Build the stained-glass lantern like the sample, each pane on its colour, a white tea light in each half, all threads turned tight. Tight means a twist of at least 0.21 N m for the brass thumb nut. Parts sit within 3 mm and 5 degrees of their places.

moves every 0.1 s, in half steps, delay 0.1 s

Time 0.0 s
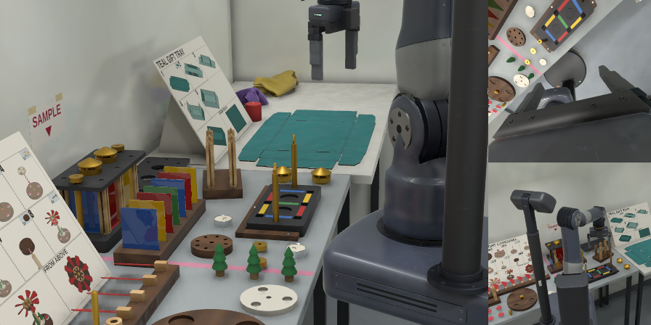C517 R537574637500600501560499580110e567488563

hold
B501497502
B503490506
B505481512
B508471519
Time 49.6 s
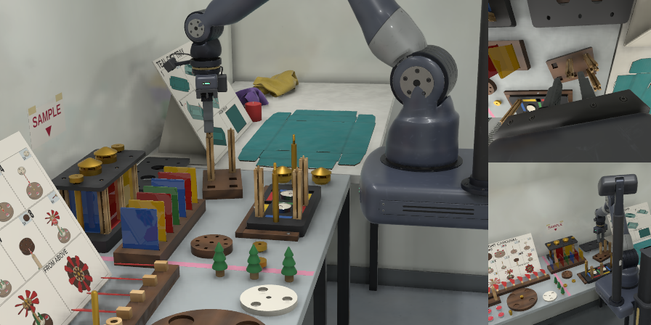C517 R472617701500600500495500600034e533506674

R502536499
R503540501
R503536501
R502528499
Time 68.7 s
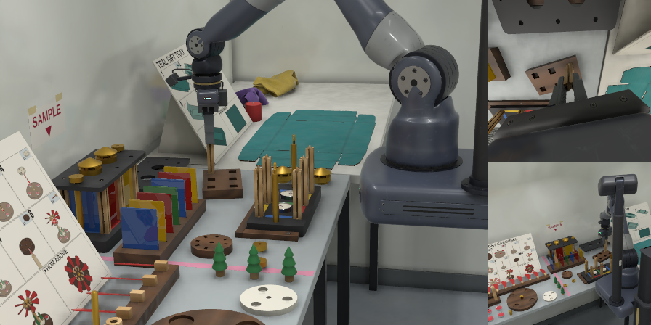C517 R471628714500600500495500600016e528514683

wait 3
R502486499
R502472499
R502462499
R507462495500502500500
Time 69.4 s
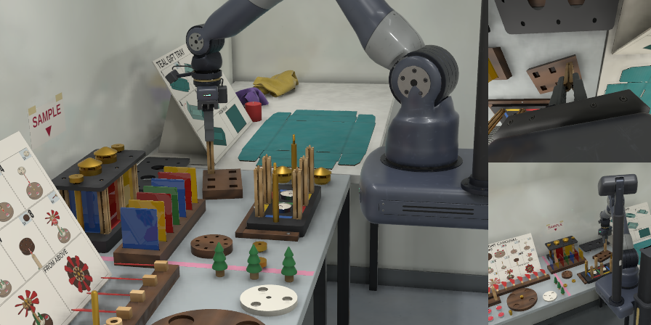C517 R471625714499600500495500600015e529513682

R521474481500504500500
R540488464500508500500
R562494442500512500500
R578494428500516500500
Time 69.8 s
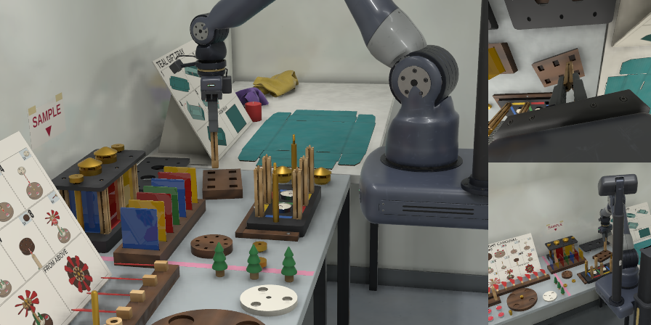C517 R475620710499600500498500600015e534508679

R587496418500518500500
R590500417500518500500
R587502420500518500500
R582504424499516498500
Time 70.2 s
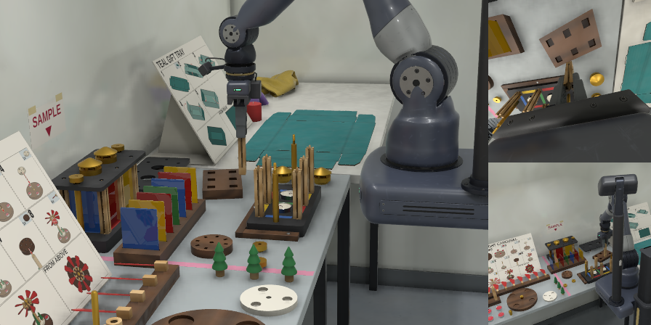C517 R493619693499600501511499599015e545498669

R567506438497512499500
R546506457498510501500
R525508476
R510506492
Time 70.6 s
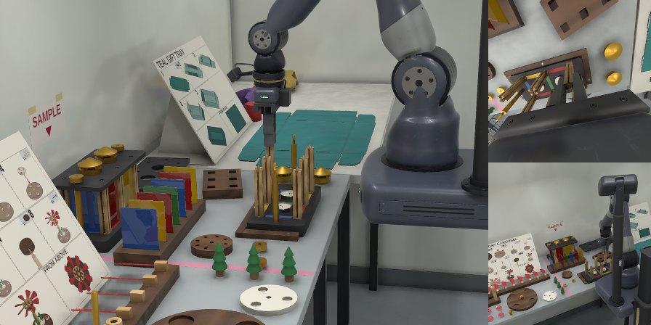C517 R507620680499600501521500598015e554493662

R504504499
hold
R500500500
hold
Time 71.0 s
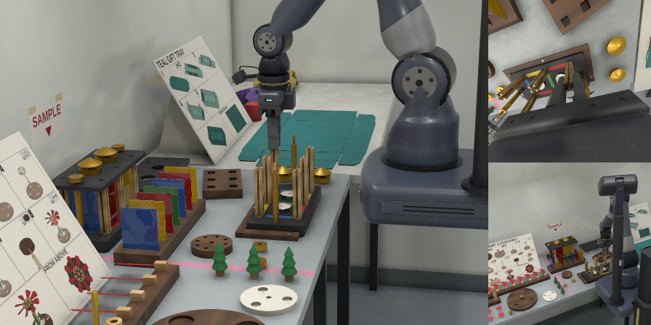C517 R508621678499600500522500598015e554493662

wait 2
R501500502
R501504502499500498500
R500508500
R500508500
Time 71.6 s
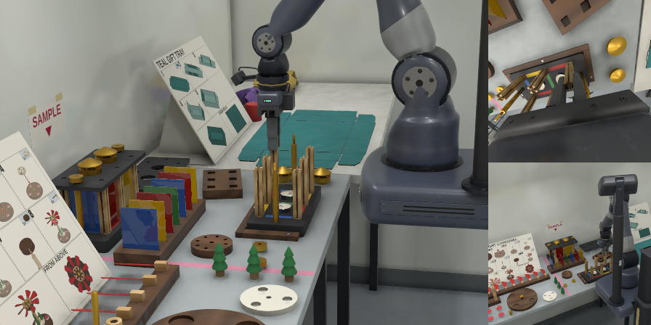C517 R508622678500600500522500598015e554494662

R502508499
R503510501
R501510502
R500510500
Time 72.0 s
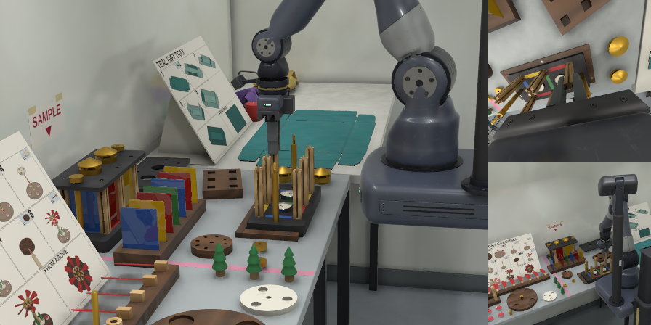C517 R508624678500600500522500598016e552494663

R500510500
R500510500
R500510500
R503510501
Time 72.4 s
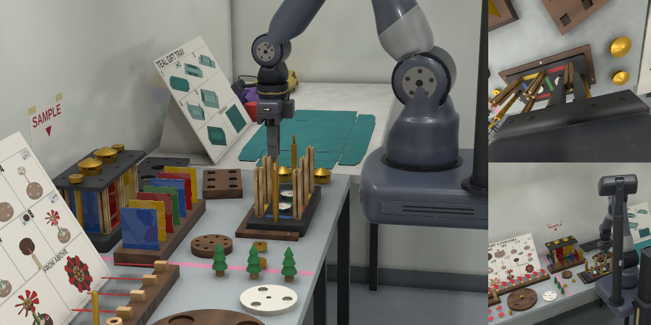C517 R508627678500600500522500598016e549495664

R503508501
hold
hold
R500500500
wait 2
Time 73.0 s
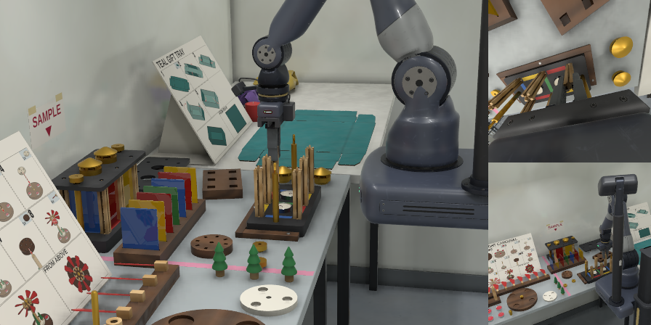C517 R508628678499600500522500598015e548496664

hold
R502500499500500500515
hold
R500498500
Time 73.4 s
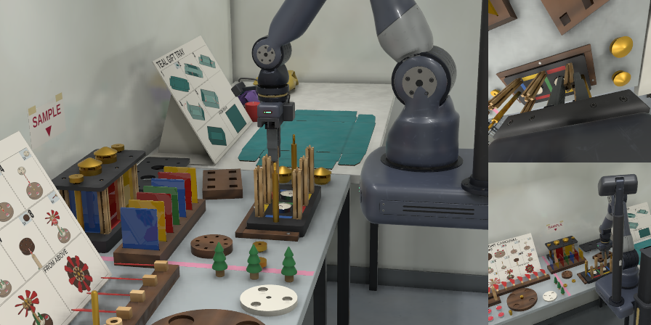C517 R508628678500600500522500598024e548496664

hold
hold
hold
hold
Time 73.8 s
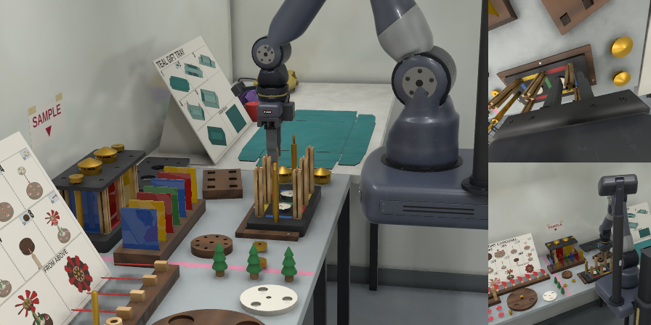C517 R508628678500600500522500598030e548496664

R501486502
R501468502
R502452499
R499448498
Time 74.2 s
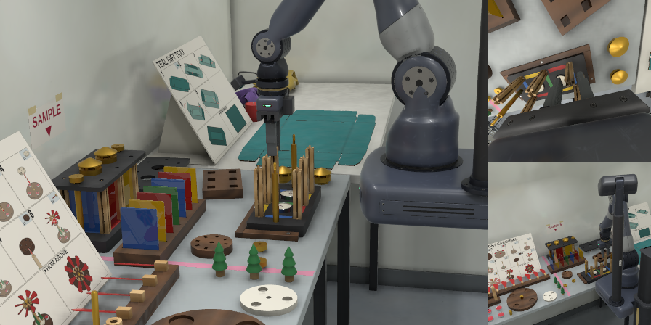C517 R508623678500600500522500598030e551495663

R487462494
R469482490500500500494
R437498481
R410506472500500500491
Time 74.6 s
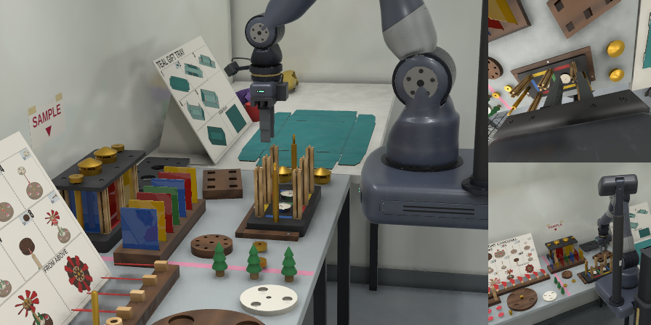C517 R503616677500600500522500598025e556493660

R393510466
R383512463
R381514462
R386516464
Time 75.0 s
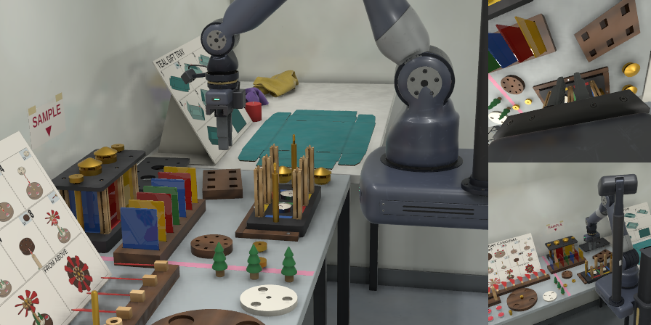C517 R479619669500600501522499598020e540499659

R400516467
R427514476
R458508486
R481506494
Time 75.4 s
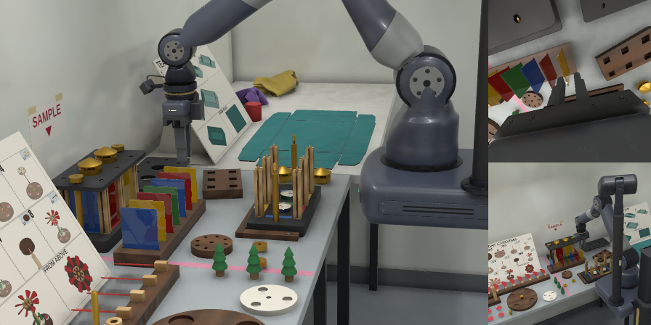C517 R460622663500600500522500598020e525509657

R496502500
hold
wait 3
R503498501
hold
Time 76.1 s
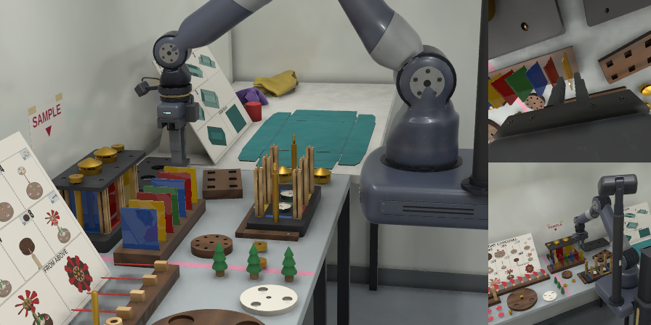C517 R458623663500600500522500598020e524510657

R503498501
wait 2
R504506499
R503514497499500498500
R503524497
R501530497
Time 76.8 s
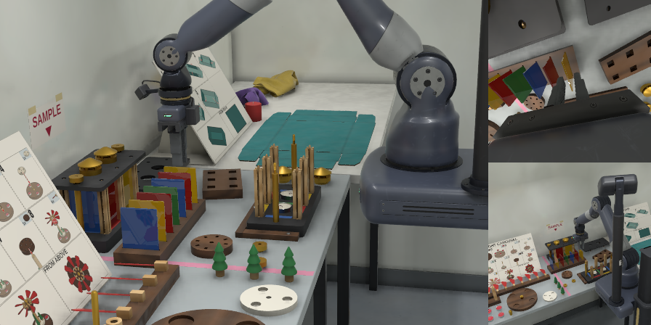C517 R458625662500600500522500598020e523511657

R502526499
R503520501
R503510501
hold
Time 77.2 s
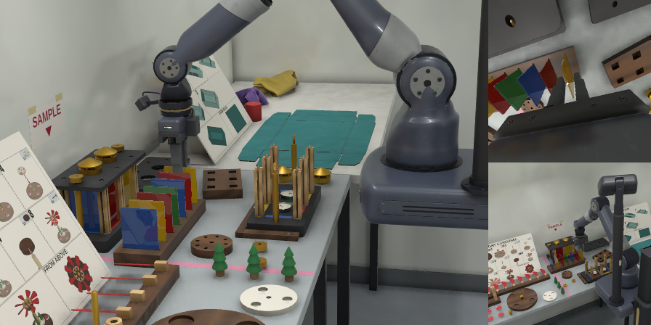C517 R458630662501600500522500598020e520514657

hold
R502498499500500500480
hold
hold
hold
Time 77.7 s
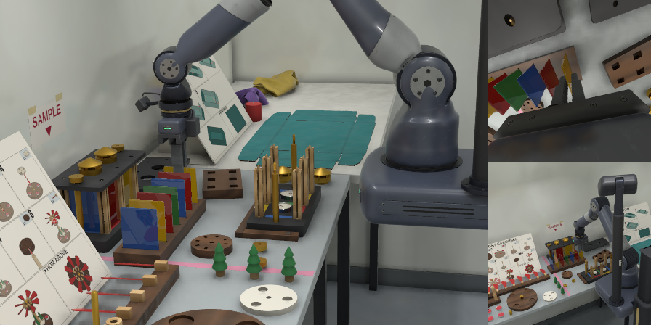C517 R458630662501600500522500598006e520514657

hold
hold
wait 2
R501484502
R503466501
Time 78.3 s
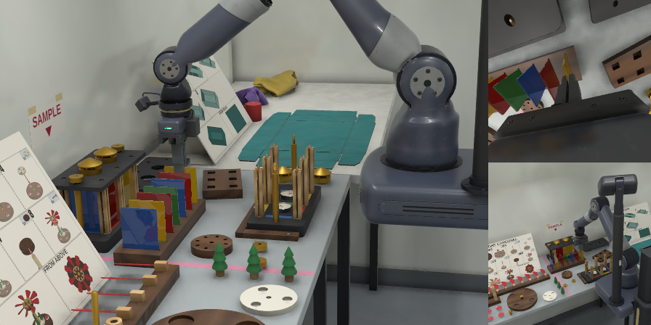C517 R459630662501600500522500598002e520514657

R504438500501498502500
R511412500500494500500
R529398502500482500500
R551400504500468500500
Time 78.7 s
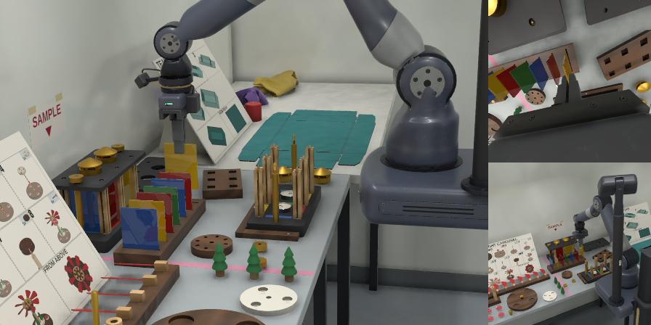C517 R460615662500600500518500598002e526508656

R579414504500450500500
R600430505500434500500
R612452507500426500500
R621466508499420498500
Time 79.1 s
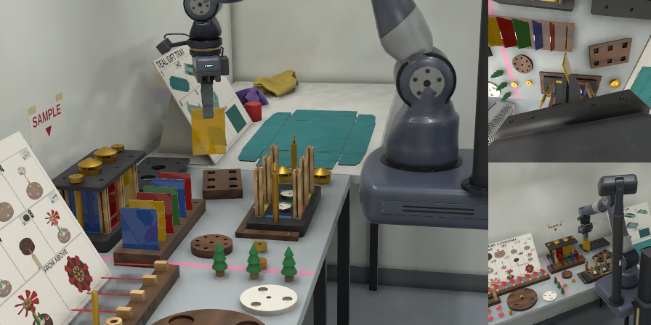C517 R477598663499600500477499597002e546496655

R625480508499418498500
R624492506502418499500
R624504506502416499500
R618510507501420497500
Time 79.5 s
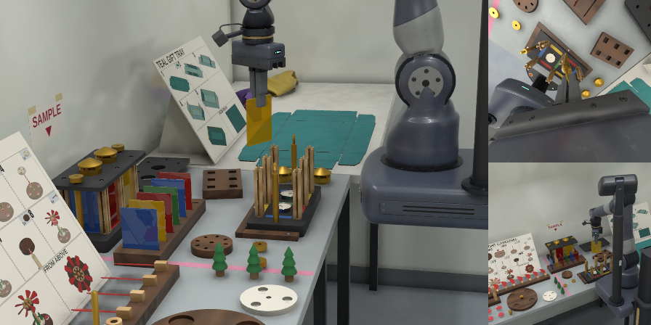C517 R504595664499600501425499566002e571489653

R599514507499432498500
R579514504500448500500
R546512504500468500500
R520506503501484497500
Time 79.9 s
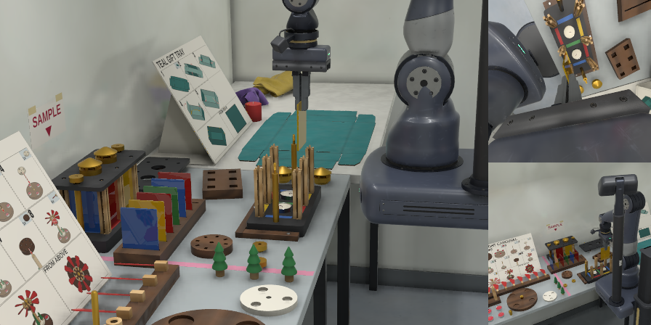C517 R524598664499600501403499526002e589488650

R507504502
hold
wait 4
R498500501
hold
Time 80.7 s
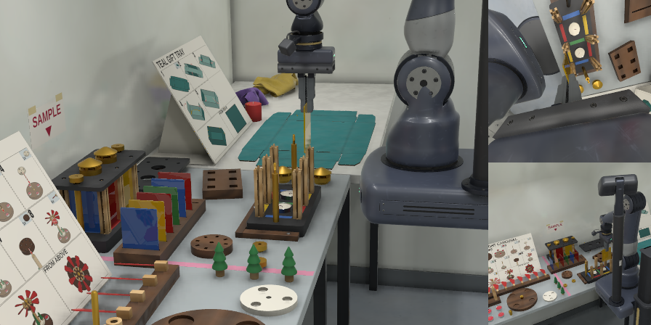C517 R526598665500600501402500522002e591488649

hold
hold
R500500500
R500504500
R500506500
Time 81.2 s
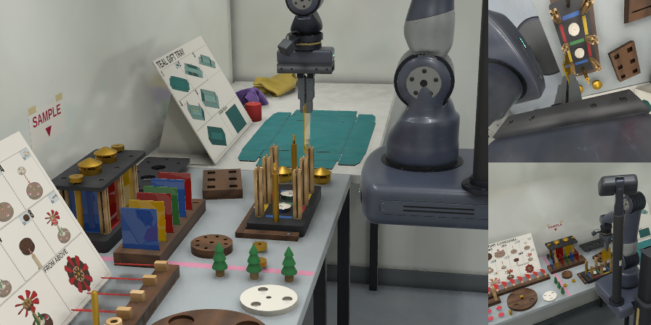C517 R525599665500600501402500522002e590488649

R501508502
R501508502
R499508503
R498508501
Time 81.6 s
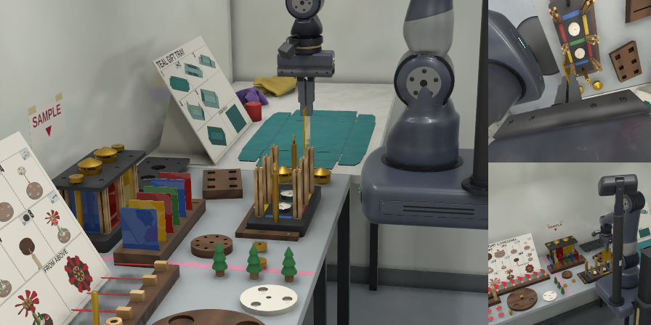C517 R525601665500600501402500522002e589488650

R500508500
R500508500
R501508502
R501506502
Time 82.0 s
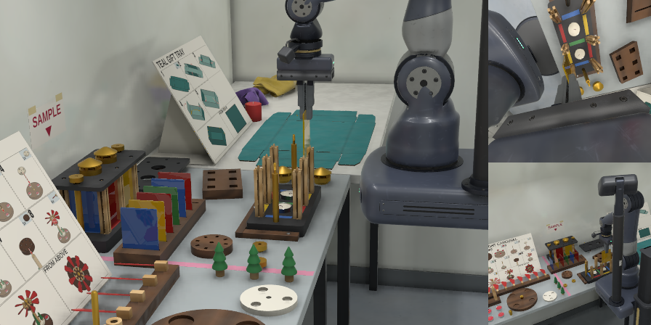C517 R525602665500600501402500522002e587488650

hold
hold
hold
R500512500
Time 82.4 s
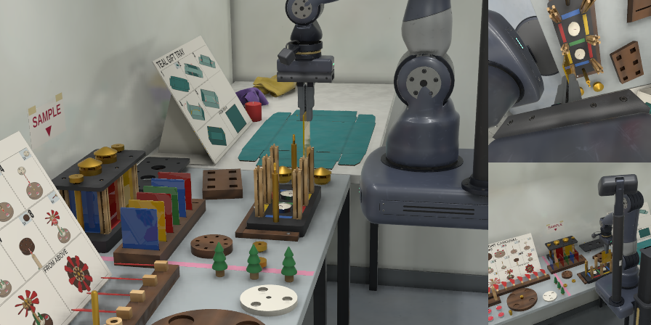C517 R525603665500600501402500522002e586488650

R500526500
R500544500
R501558502
R501564502
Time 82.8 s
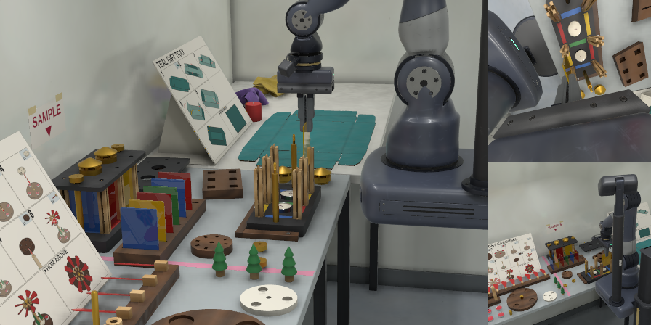C517 R525610665500600501402500522002e581488652

R500564500
R500552500
R501536502
R503524501
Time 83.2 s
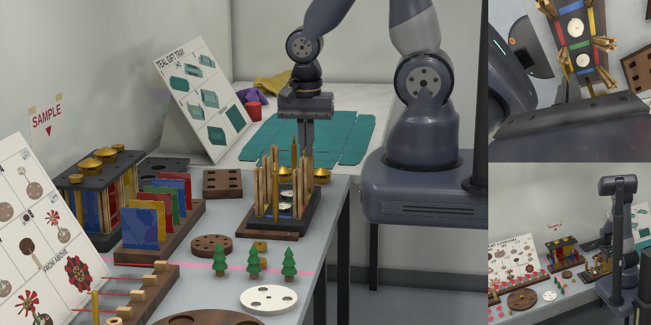C517 R525623665500600501402500522002e565490655

R502516499
R500508500
hold
hold
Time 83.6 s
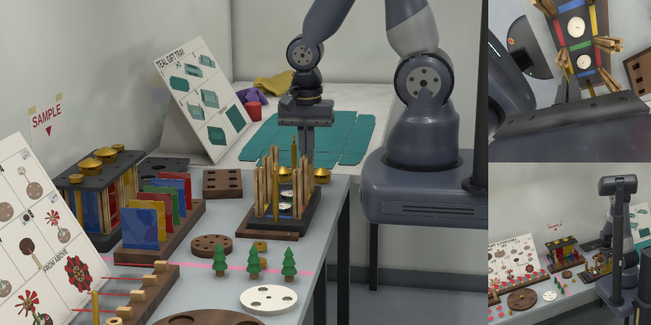C517 R525626665500600501402500522002e560491656

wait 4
R500500500500500500511
hold
R501500502
hold
hold
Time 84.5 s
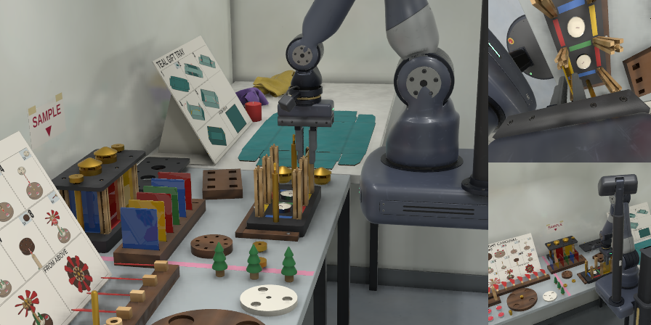C517 R525626665500600501402500522013e560491656

hold
hold
hold
R500482500
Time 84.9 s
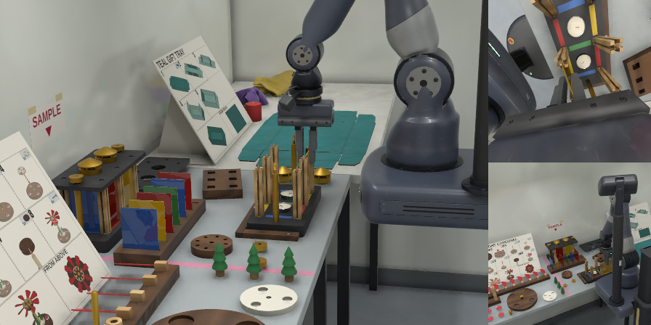C517 R525626665500600501402500522013e560491656

R500464500500502500500
R489454498500508500500
R472456494500518500503
R436464488500542500500
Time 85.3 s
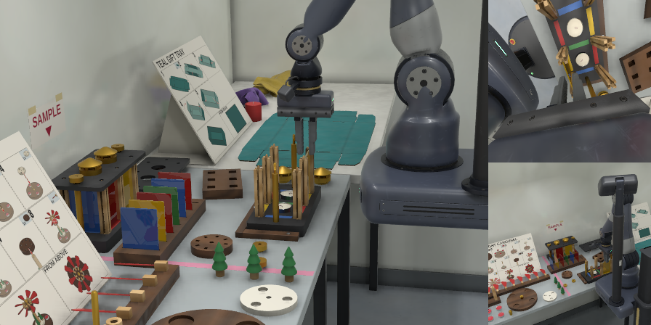C517 R524620665500600501403500524013e567489655

R401476482500564500504
R376490476500578500500
R370502474499584503500
R366510474499588503500
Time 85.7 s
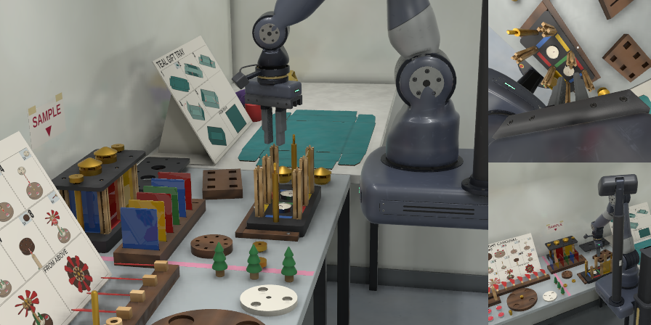C517 R505614661501600501422500562018e559491654

R366516474498590501500
R369522475500588500500
R371524476501586502500
R392524481499572503500
